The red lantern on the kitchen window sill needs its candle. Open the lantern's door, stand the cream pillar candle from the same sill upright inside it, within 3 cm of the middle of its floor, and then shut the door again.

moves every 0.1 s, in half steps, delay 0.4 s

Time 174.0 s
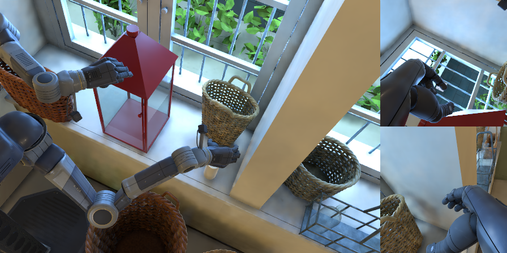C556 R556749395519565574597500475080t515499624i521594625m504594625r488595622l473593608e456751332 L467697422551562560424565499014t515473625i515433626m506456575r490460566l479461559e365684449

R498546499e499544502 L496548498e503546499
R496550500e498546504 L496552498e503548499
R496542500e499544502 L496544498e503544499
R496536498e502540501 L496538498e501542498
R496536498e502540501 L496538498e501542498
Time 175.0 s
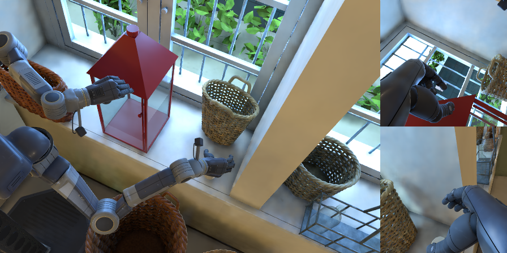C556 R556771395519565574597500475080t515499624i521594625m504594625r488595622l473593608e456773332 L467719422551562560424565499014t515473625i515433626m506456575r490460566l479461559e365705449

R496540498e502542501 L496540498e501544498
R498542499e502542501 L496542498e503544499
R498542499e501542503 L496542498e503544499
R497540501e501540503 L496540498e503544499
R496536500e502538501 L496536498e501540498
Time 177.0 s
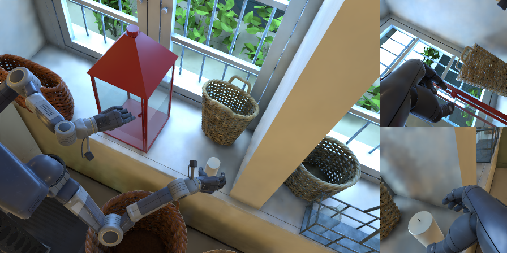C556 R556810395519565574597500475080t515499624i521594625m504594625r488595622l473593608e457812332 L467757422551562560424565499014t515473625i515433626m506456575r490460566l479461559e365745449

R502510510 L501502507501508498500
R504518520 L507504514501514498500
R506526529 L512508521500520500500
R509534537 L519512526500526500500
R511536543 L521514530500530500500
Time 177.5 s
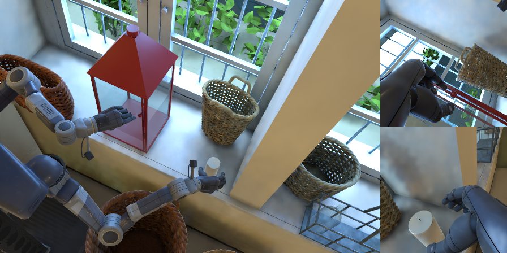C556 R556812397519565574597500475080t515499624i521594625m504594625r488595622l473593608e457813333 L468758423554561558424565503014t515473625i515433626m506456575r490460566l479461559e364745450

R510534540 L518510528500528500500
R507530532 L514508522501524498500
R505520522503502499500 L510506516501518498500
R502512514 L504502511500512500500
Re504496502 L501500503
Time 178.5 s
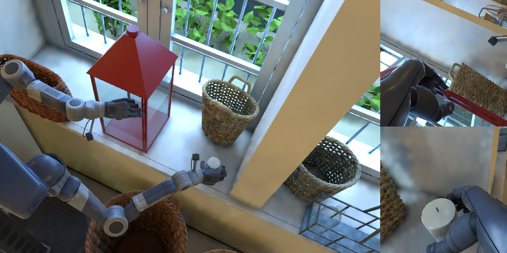C556 R560824410520564574597500474080t515499624i521594625m504594625r488595622l473593608e459815341 L475762431569561539428565526014t515473625i515433626m506456575r490460566l479461559e355750462

Rt500504500i500495500m500495500r500495500l500497500 Lt501492498i501508498m500500499r500500499l500500499
Rt500504500i500495500m500495500r500495500l500496500 Lt502485495i503515495m500500497r500500497l501500497
Rt500504500i500495500m500495500r500495500l500496500 Lt500501500i500501500m500500501r500500501l501500500
Rt500504500i500495500m500495500r500495500l500496500 Lm500500501r500500501
Rt500504500i500495500m500495500r500495500l500497500 Lt500504501i499499501r500500502l500500502
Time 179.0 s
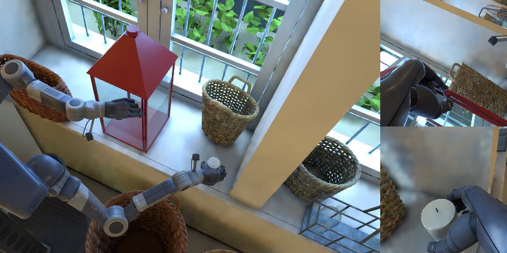C556 R560824410520564574597500474069t515504625i521588625m504588625r488589622l472586609e459815341 L475762432569561539428565526003t515466624i515439626m506456574r490460566l478461559e354750462

Rt500504500i500495500m500495500r500495500l500496500 Ll500500502
Rt500504500i500495500m500495500r500495500l500496500 Lt500501500l500500501
Rt500499500i500495500m500500499r500495500l500496500 Lt500499500i500501499
Rt500507500i500497500m500498500r500495500
Rt501524497i500490499m500494499r500497500 Ll500500499
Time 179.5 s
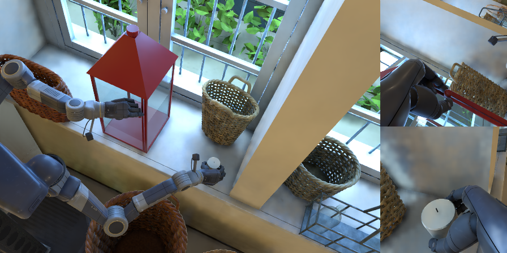C556 R560824410520564574597500474055t515510624i521580625m504581626r488580622l472579609e459815341 L475762432569561539428565526005t515468624i515439626m506456574r490460566l479461560e354750462

Rt503540491i499483497m500490498r500496499
Rt503543488i499480495m500489497r500494499
Rt503543487i499477494m500485496l500498500 Le502492496
Rl500497500 Le499476493
Rm501485497 Le498468490
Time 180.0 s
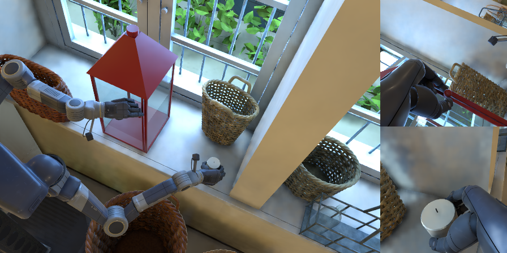C556 R560824410520564574597500474051t516512625i521578626m504580625r487578622l472576610e459815341 L475762432569561539428565526004t515466624i515439625m506456574r490460566l479461560e354750462

R496492498500500500500t502542487 L494500493500504500500
R496484498 L489500486500508500500
R488472492500498500500 L479498475500516500500
R477462483500496500500 L468498463501524498500i500501500
R458460463501494498500 L458498457501530498500
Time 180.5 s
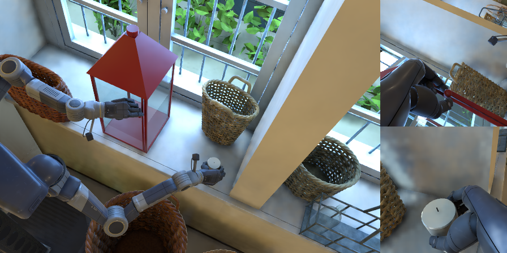C556 R560823410520564574597500474050t516513625i521577625m504580625r487577622l472574610e459815341 L475762431570561537429565528004t515466624i515439625m506456574r490460566l479461559e353745461

R439464450501490498500e467514458 L451498453501534498500i500502500
R426472441500488500500e454524461 L447498453501536498500
R418478440500486500500e445540486 L445498457501538498500
R412482453502484501500e445552514 L442500462500538500500i500501499
R406486474502484501500e448554536 L438500467500538500500
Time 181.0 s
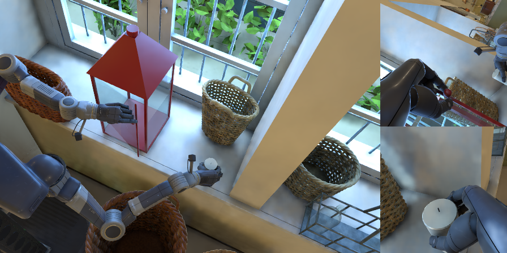C556 R552816403517564575598500478050t516513625i521577625m504580626r487577622l472573610e454816335 L467762421577560521437565543004t515466624i515439626m506456574r490460566l479461559e346745466

R402490497500484500500t501542487r501494499e450552547 L436500471501536498500
R398494515500484500500e450548556 L434500476501536498500
R393496526499484502500e450542561 L432500480500538500500i500499500
R392498529499484502500e448536555 L432500484500538500500
R394498530500484500500 L430500490501536498500e461496508
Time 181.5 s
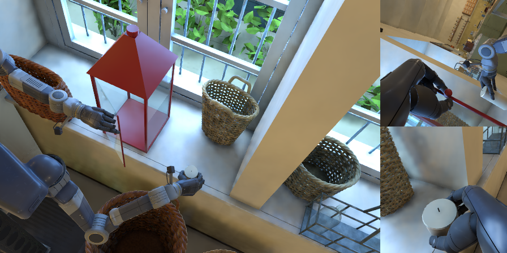C556 R528812394507564577600500491050t516513625i521577625m504579626r487577622l472573610e439830339 L452762410581559494457565562003t515467624i516441625m506456574r490460566l479461559e334741471

R394498530500484500500 L430498494501536498500e465502508
R394498530500484500500 L430498499500538500500
R393498532500484500500 L430500503500538500500
R395496533499484502500 L432500508501538498500
R396496534499484502500t500542487m501485496 L434500514501538498500
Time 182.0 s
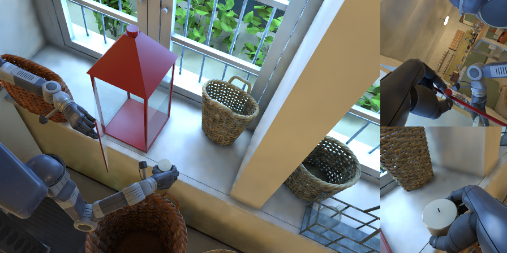C556 R499812401497564577600500504050t516513625i521577625m504580626r487577622l472573610e424839351 L433762405575558467482565574004t515467624i516440625m506456574r490460566l479461559e322738473

R413498535502486501500 L439500518500534500500
R434500533502486501500 L447500520500530500500
R460500530500488500500 L462500515500522500500
R483500523 L476500509500514500500
R495498511 L488500503500508500500
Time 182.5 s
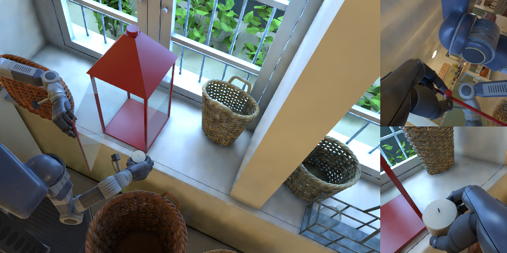C556 R472812410487564576599500517050t514513625i521577625m504580625r487577622l472573610e407842359 L414762407560557444509565575004t515467624i516440625m506456574r490460566l479461559e316739474

R497498501500498500500
R498498499500498500500
hold
hold
hold
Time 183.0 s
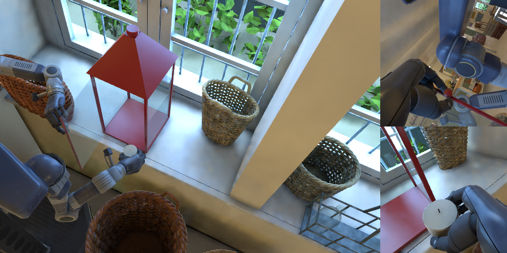C556 R467812415483564575597500523050t514513625i521577625m504580625r487577622l472573610e404842360 L408762409553557437518565574004t515467624i516440625m506456574r490460566l479461559e315740475

hold
R499498497 L499500497
Rt503542487i500478495
hold
L498498499
hold
R497498503
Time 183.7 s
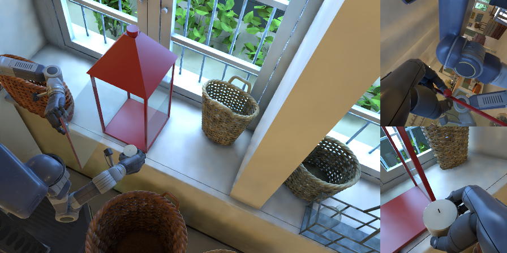C556 R467812415483564575597500523050t514513625i521577625m504580625r487577622l472573610e405842359 L408762409553557437518565574004t515467624i516440625m506456574r490460566l479461559e315740475

R490498513
R482498529
R469500552
R460500572
R454500585
R455500592
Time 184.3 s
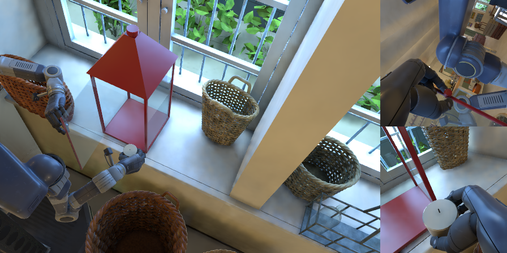C556 R466812417483564575597500523050t514513625i522577625m504580625r487577622l472573610e403842360 L409762409553557437518565574004t515467624i516440625m506456574r490460566l479461559e315740475

R465502594t504542487i498478495r502493499
R481502593e582496498
R505504590e603488510
R525508589e606480523
R535508591e599474533
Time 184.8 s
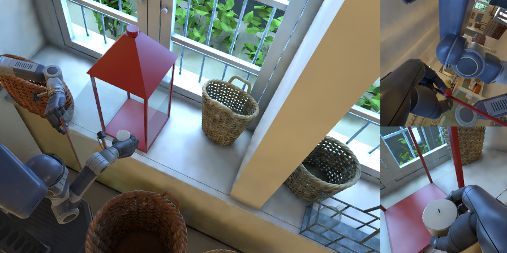C556 R455814442483564574597500523050t514513625i521577625m504580625r487577622l472573610e407842359 L408762409553557437518565574004t515467624i516440625m506456574r490460566l479461559e315740475

R540508585e582472538
R536508570e559474534
R527510552 Li500500501
R519512531
R513510515
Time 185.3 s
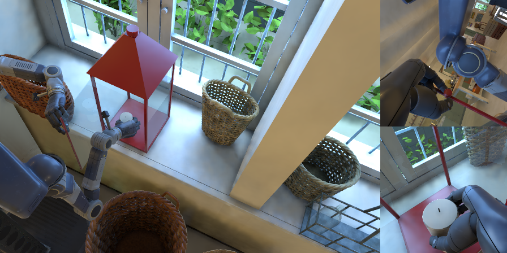C556 R460816467482564574597500523050t516513625i521577625m504579625r488577622l472573610e433837365 L409762409553557437518565574004t515467624i516440625m506456574r490460566l479461559e315740475

R508506506
R504504502t501527495i500486498m500491498r500496499
R500504500t499505500i500497500m500498500r500499500
Rt499499500i500501500m500501500r500502500l500501500
Rt498498500i499502500m500503500r500503500l500503500
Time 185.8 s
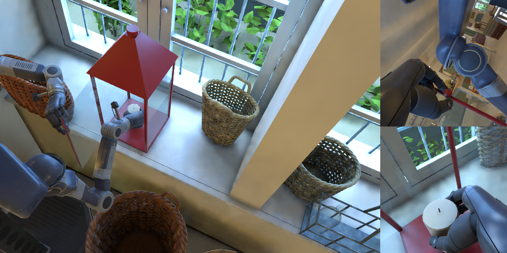C556 R465820476482564575597500523050t517513625i521577625m504579625r488577622l472573610e437834369 L409762409553557437518565574004t515467624i516440626m506456574r490460566l479461559e315740475

Rt499498499i499504500m500504500r500505500l500505500
Rt499494499i500506500m500506500r500507500l500509500
Rt499488499i500514500m500513500r500513500l500517498
Rt499489500m500512500r500513500l500516497
Rt499494500m500507500l500511497
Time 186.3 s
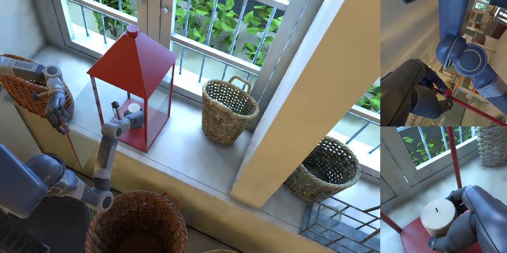C556 R465820476483564575597500523057t516509625i521580626m504582625r488580621l472576610e437835369 L408762409553557437518565574004t515467624i516440626m506456574r490460566l479461559e315740475

Rt500500501
hold
Rt500501500
Rt500501500
hold
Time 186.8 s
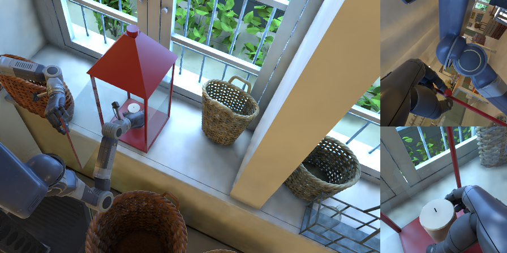C556 R465820476483564575597500523082t515497624i521594626m504595626r488594622l472595607e437835369 L409762409553557437518565574004t515467624i516440626m506456574r490460566l479461559e315740475

hold
R498496490
R498494479
R498494462
R493492444
R484490429
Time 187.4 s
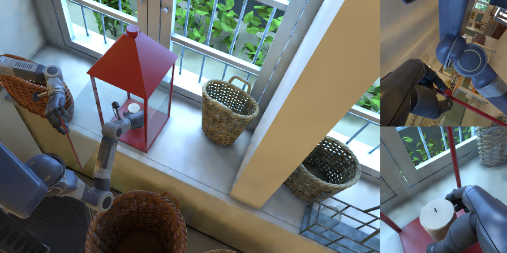C556 R465820475483564575597500523080t515499625i521594626m504595626r488595622l472596607e437835368 L409762409553557437518565574004t515467624i516440626m506456574r490460566l479461559e315740475

R473486419e439520465
R461484413e421520470
R452484409e399520480 L499500497
R456484409 L504500495500498500500
R470486411 L510498493500494500500
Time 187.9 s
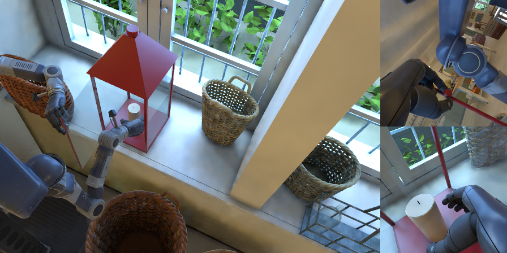C556 R462818460483564575597500522080t515499625i521594626m504595626r488595622l472596607e425839361 L409762409553557437518565574004t515467624i516440626m506456574r490460566l479461559e315740475

R500488414500496500500 L520498490500486500500
R531492419500492500500 L531500486500480500500
R557494425497490501500 L545500483502474501500
R573496428497490501500 L554498483501470503500
R582494428500490500500 L560498484499466502500
